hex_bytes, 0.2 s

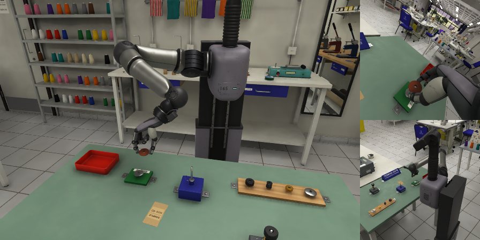R -117 382 600, -5 95 -31, -100 -3 9, 18, tips 12 17 105, 12 60 105, 6 37 60, -8 34 53. Base. Camera 501, 0 42 91, 100 0 0

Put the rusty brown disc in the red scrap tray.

749A278317F575881BF5E800800800800800800800800800800800800800800800
